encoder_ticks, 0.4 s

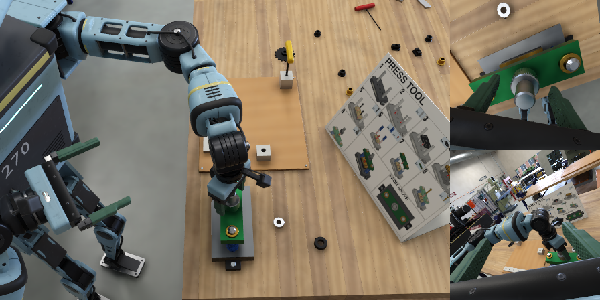R joints 62 31 -15 137 -114 68 37, 410 -86 454, 55 83 -9, 77 -55 -33, 110. L joints 103 18 -96 69 92 -84 -141, 560 103 140, 1 1 -100, -22 -97 -1, 75. Torso joints 501. Base. Camera 771 -382 1102, -24 52 -82, 93 38 -3
2751,2398,1872,3603,748,2827,2466,110,3215,2248,951,2839,3099,1087,443,75,501,0,0,2048

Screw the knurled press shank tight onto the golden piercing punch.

2748,2397,1870,3602,747,2826,2465,110,3284,2299,973,2938,3104,1076,489,108,502,0,0,2048
